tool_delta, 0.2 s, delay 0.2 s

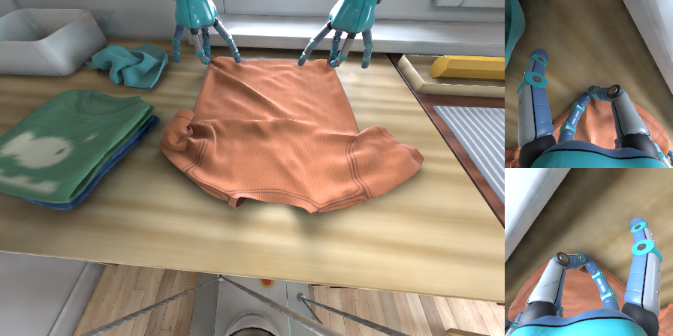R 194 218 450, -1 100 7, -5 7 -100, 0, tips 0 -9 122, 75 0 122, 0 2 118, -75 0 122. L -111 217 468, 2 100 9, 5 -9 99, 0, tips 0 7 121, 75 0 122, 0 -6 120, -75 0 122. Base. Head 0 56. Camera 239, 0 83 56, 100 0 0

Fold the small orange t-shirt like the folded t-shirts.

R501496501500500500512t500493501i517500490m500513504r481500489 L500504501500500500512t500508501i516500491m500490503r483500491
